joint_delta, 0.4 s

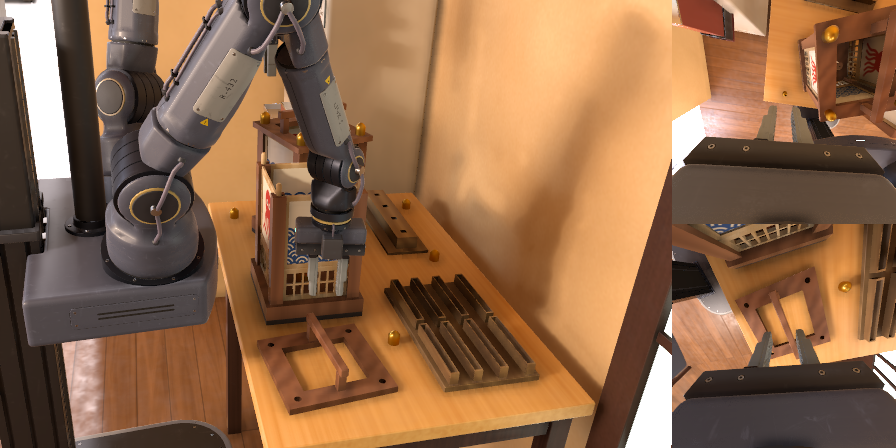R joints 2 26 -1 130 -42 30 -41, 333 -216 149, -1 0 -100, 97 -23 -1, 34. L joints -43 9 -66 97 -10 71 -20, 382 383 364, 1 0 -100, 0 -100 0, 20. Torso joints 549. Base. Camera -10 -1144 756, 32 84 -44, 94 -32 6

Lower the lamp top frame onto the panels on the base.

R534600437494353390429500 L499499500501499500501500 B500500500
